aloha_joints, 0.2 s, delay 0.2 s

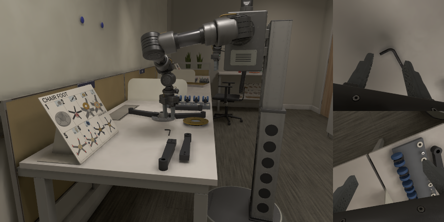R joints 25 114 -39 119 -70 13 109, 261 -607 309, 0 0 -100, 0 100 0, 110. L joints 81 19 -113 107 -66 -15 -122, 424 135 83, -1 -2 -100, -88 48 0, 50. Torso joints 795. Base. Camera 27 1373 429, 31 -92 -24, -95 -32 0
[1.410, 0.330, -1.971, 1.874, -1.158, -0.265, -2.123, 0.45, 0.445, 1.991, -0.677, 2.083, -1.216, 0.236, 1.898, 1.00, 0.795, 0.000, 0.000, 0.000]

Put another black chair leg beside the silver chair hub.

[1.411, 0.327, -1.970, 1.874, -1.160, -0.265, -2.120, 0.45, 0.449, 1.993, -0.686, 2.082, -1.211, 0.235, 1.895, 1.00, 0.795, 0.000, 0.000, 0.151]
